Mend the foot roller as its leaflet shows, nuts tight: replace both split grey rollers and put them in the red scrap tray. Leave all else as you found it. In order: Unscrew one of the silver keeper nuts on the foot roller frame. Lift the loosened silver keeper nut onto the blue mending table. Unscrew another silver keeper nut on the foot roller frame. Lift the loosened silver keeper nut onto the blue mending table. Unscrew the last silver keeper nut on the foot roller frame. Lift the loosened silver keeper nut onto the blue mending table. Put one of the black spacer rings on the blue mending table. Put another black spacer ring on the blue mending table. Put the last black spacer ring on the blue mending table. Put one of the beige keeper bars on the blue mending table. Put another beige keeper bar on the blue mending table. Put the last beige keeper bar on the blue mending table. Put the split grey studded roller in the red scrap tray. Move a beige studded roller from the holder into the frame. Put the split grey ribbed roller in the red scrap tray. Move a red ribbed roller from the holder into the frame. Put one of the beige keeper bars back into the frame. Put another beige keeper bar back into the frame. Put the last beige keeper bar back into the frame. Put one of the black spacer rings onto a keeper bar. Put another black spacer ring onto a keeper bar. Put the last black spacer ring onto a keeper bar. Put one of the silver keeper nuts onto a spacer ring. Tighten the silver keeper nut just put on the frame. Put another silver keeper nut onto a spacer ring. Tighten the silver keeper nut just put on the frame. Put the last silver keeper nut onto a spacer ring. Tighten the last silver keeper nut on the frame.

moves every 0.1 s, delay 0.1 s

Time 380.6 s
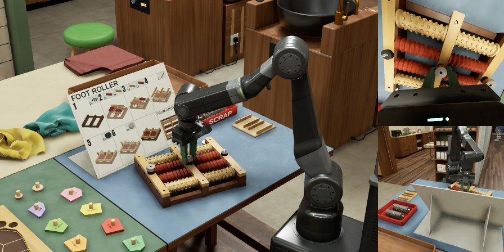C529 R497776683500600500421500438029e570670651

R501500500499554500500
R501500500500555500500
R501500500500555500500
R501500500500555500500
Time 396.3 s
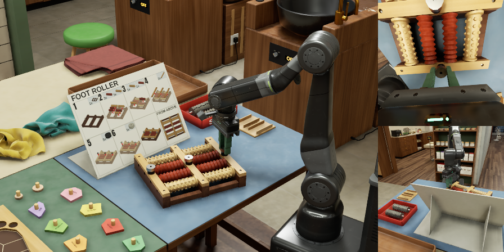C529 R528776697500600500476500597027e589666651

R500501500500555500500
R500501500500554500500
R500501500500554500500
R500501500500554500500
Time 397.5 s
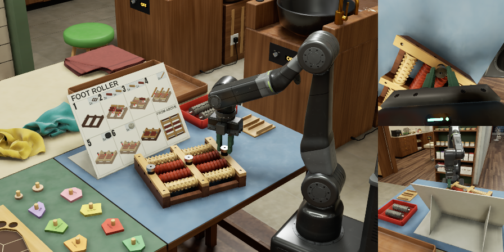C529 R528776697500600500579500438027e589666651

R500501500500555500500
R500501500500554500500
R500501500500554500500
R500502500500551500510
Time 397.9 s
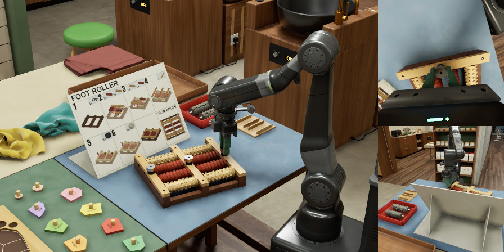C529 R528776697500600500508500400027e589666651

R500502500500532500500
hold
R500501500500502500500
R500500500500497500500
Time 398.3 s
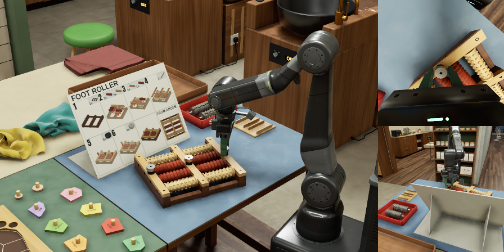C529 R528776697500600500480500402037e589666651

R501499500500477501500
R501499500500456501500
R500499500500447500500
R500499500500445500500
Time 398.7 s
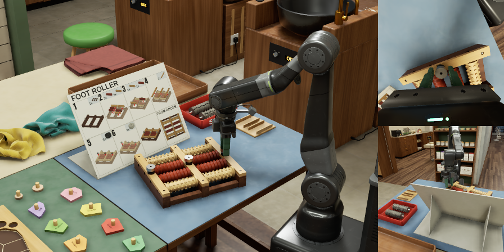C529 R528776697499600500525500403037e589666651

R500499500500444500500
R501499500500445500500
R500500500500445500500
R500500500500445500500
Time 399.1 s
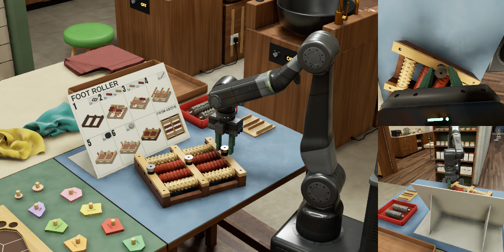C529 R528776697500600500593500464037e589666651

R500500500500445500500
R501500499500445501500
R501500499500445501500
R500499500501445500500
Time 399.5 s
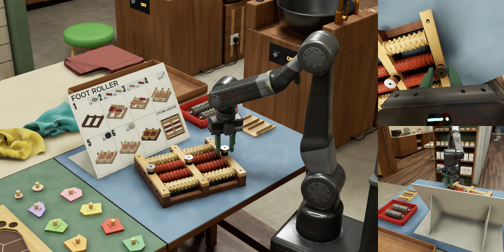C529 R528776697499600500589501546037e589666651

R500499500501445500500
R500500500500445500500
R501500500500445500500
R501500500500445500500
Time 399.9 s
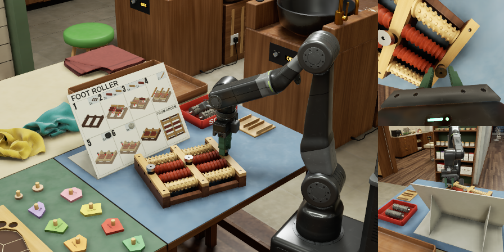C529 R528776697499600500524500597037e589666651

R500500500500445500500
R500500500500446500500
R500499500501446500500
R501499500501445500500
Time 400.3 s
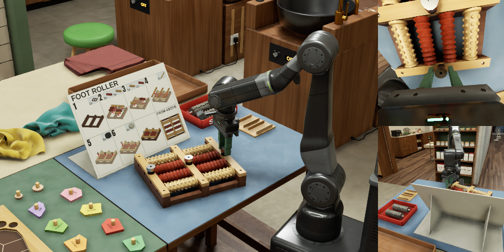C529 R528776697500600500444500583037e589666651

R501500500500445500500
R500500500500445500500
R500500500500445501500
R500500499500445501500
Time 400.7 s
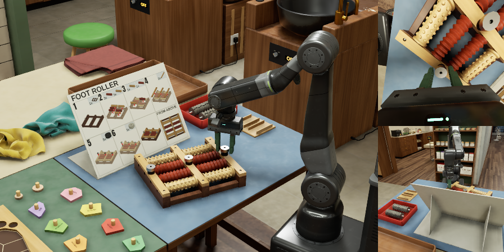C529 R528776697500600500401500512037e589666651

R501499499500445500500
R500499500500449500480
R500500500500469500500
R501500500500489500500
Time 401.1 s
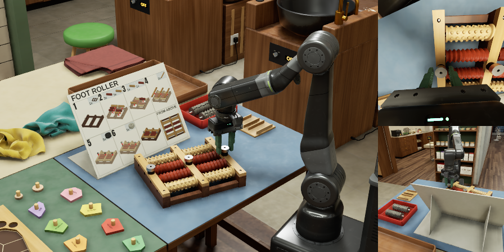C529 R528776697500600500415500447037e589666651

hold
hold
hold
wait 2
R500500500500524500500
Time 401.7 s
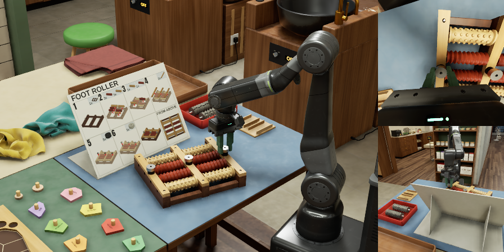C529 R528776697500600499417500445027e589666651

R500500500500547500500
R500500500500554500500
R500500500500555500500
R500500500500555500500
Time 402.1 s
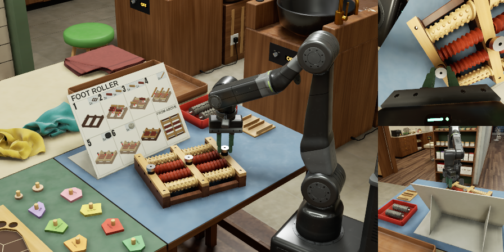C529 R528776697499600500402500519027e589666651

R500500500500555500500
R500500500500555500500
R501500500500555500500
R501500500499555500500
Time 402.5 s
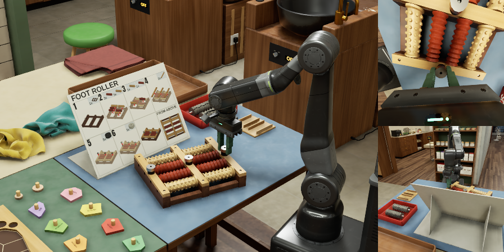C529 R528776697499600500440500580027e589666651

R501500500499555500500
R500500500499555500500
R500500500499555500500
R500500500499555500500
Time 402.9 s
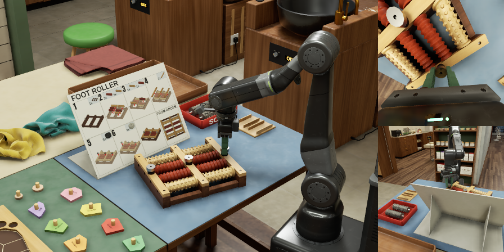C529 R528776697500600500531500595027e589666651

R500500500499555500500
R500500500499555500500
R500500500499555500500
R500500500499555500500
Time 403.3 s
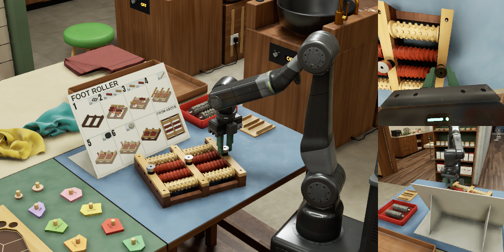C529 R528776697500600501592500540027e589666651

R500500500499555501500
R500500500499555501500
R500500500499555501500
R500500500500555501500
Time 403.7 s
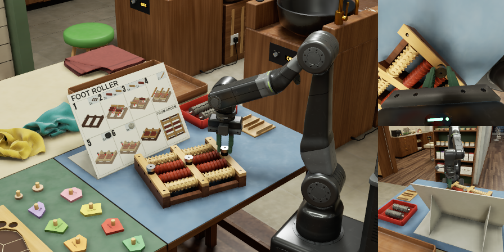C529 R528776697500600500591500458027e589666651

R500500500500555500500
R500500500500555500500
R500500500500555501500
R500500500500555500500
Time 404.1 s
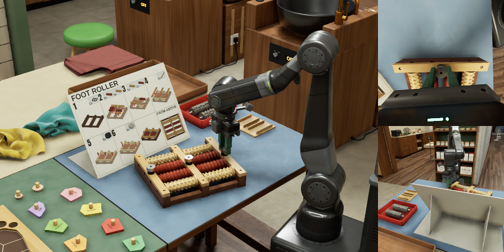C529 R528776697500600500539500408027e589666651

R500500500500551500510
R500500500500532500500
R500500500500511500500
hold
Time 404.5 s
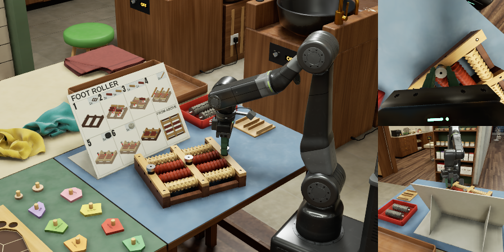C529 R528776697500600500479500402027e589666651

hold
hold
R501499500500496500500
R501499500500477500500
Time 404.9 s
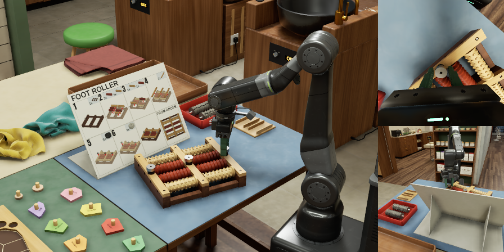C529 R528776697500600500482500402037e589666651

R500500500500456501500
R500500500500446501500
R501500500500445500500
R501500499500445500500
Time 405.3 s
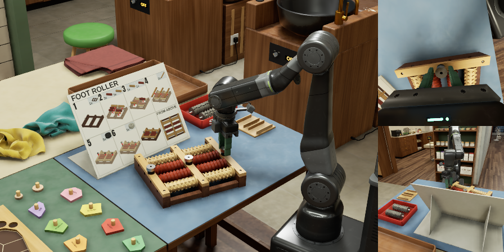C529 R528776697500600500554500416037e589666651

R500499499500445500500
R500499500500445500500
R500500500500445500500
R501500500500445500500
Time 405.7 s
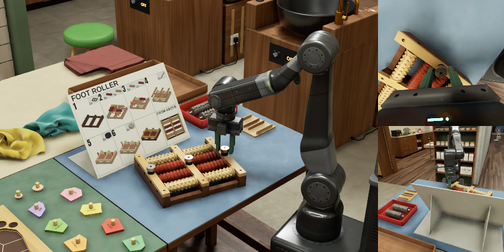C529 R528776697500600500599500485037e589666651

R501500500500445500500
R500500500500445501500
R500500500500445501500
R501499500501445500500
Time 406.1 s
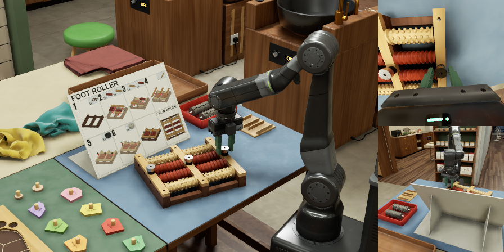C529 R528776697499600499577501564037e589666651

R501499500501445500500
R500500499500445500500
R500500500500445500500
R500500500500445500500
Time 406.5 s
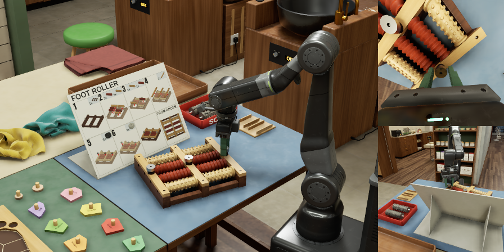C529 R528776697500600500503500600037e589666651

R500499500500446500500
R500499500500446500500
R501500500501445500500
R501500500501445501500
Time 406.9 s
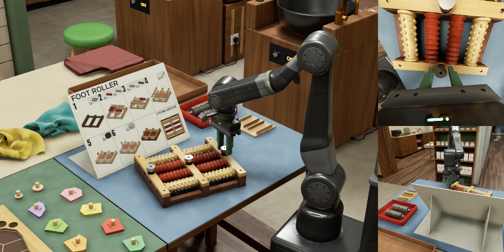C529 R528776697500600500428500569037e589666651

R500500499500445501500
R500500500500445500500
R500500500500445500500
R501499500500445500500
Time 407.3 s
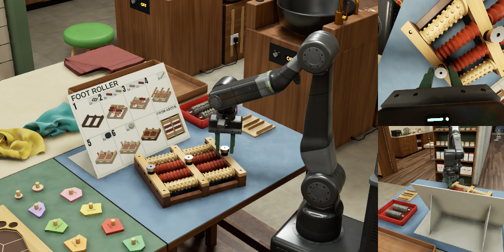C529 R528776697500600500400500491037e589666651

R501499500501449500480
R500500500500469500500
R500500499500489500500
hold
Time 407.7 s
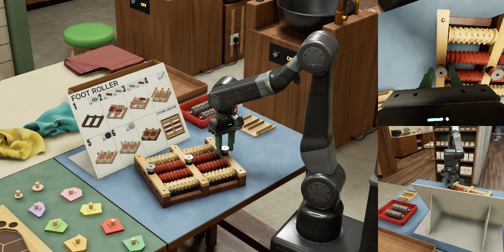C529 R528776697500600500417500445027e589666651

hold
hold
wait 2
R501499500500524500500
R501499500500547500500
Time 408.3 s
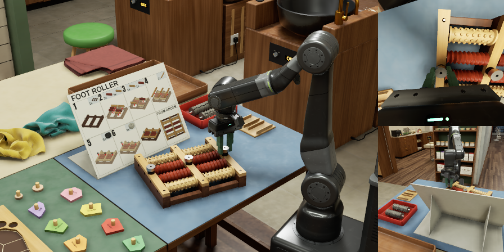C529 R528776697500600500409500458027e589666651

R500499500500554500500
R500499500500555500500
R500499500500555500500
R500499500500555500500
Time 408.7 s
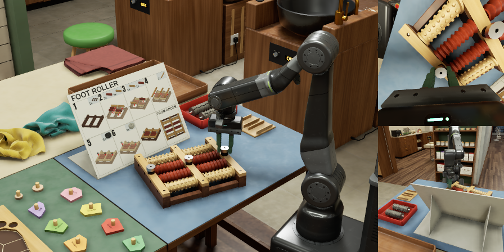C529 R528776697500600500408500539027e589666651

R500499500500555500500
R500499500500555500500
R500499500500555500500
R500499500500555500500
